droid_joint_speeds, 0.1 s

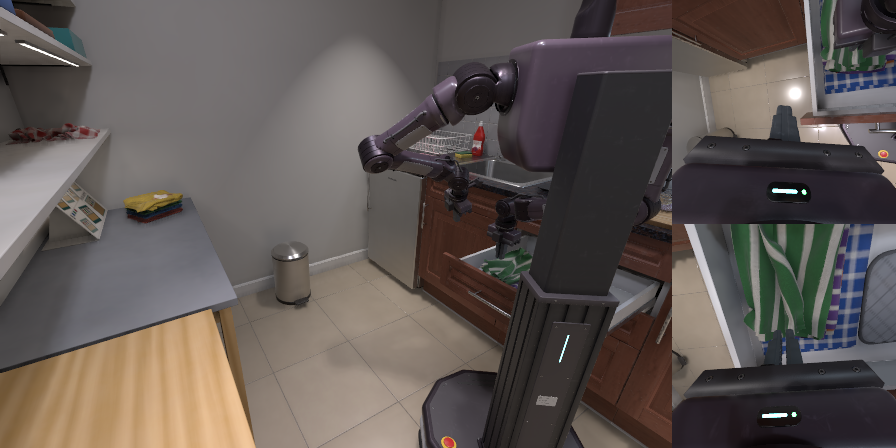R joints 0 3 -39 78 10 -75 84, 380 -39 734, 6 -6 -100, -82 -58 -2, 5. L joints 20 54 -62 116 -30 -49 34, 410 137 874, 44 -17 -88, -85 -40 -35, 0. Torso joints 848. Base. Camera -819 448 1356, 91 13 -39, 13 -99 -2

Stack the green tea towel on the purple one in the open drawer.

[-0.20, 0.12, 0.03, 0.18, 0.00, 0.18, -0.01, 0.93, 0.00, 0.00, 0.00, 0.00, 0.00, 0.00, 0.00, 1.00, 0.000, 0.000, 0.000, 0.00]
